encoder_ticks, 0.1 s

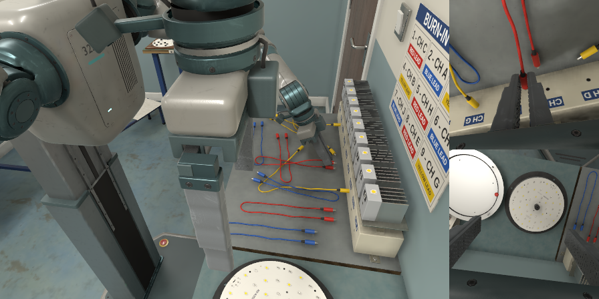R joints -22 132 31 121 -55 73 -135, 463 -331 473, 0 0 -100, 0 100 0, 128. L joints 57 47 -86 107 36 -62 62, 642 238 62, 48 -7 -88, 17 99 1, 11. Torso joints 832. Base. Camera 521 -538 720, -22 75 -62, 97 21 -9
1797,3555,2400,3425,1425,2874,515,128,2700,2584,1068,3262,2461,1346,2750,11,832,0,0,2048

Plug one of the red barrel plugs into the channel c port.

1797,3555,2401,3425,1426,2875,515,128,2738,2662,1085,3312,2529,1334,2724,0,832,0,0,2048
